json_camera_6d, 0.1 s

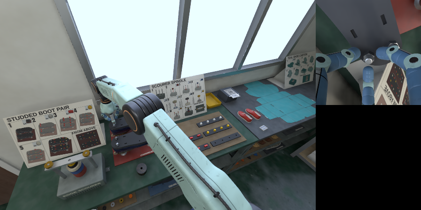R -271 87 806, -1 74 68, -57 55 -61, 28, tips 0 -22 147, 19 11 147, -19 11 147. Base. Camera 767, 0 -73 -68
{"arm": {"position": [-0.271, 0.087, 0.806], "rotation": [0.821, 0.390, -0.417, -0.571, 0.552, -0.608], "gripper": 0.028, "thumb": [0.000, -0.022, 0.147], "index": [0.019, 0.011, 0.147], "middle": [-0.019, 0.011, 0.147]}, "base": [0.000, 0.000, 0.000]}

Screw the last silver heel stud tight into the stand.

{"arm": {"position": [-0.272, 0.087, 0.806], "rotation": [0.992, 0.089, -0.091, -0.128, 0.672, -0.729], "gripper": 0.028, "thumb": [0.000, -0.022, 0.147], "index": [0.019, 0.011, 0.147], "middle": [-0.019, 0.011, 0.147]}, "base": [0.000, 0.000, 0.000]}
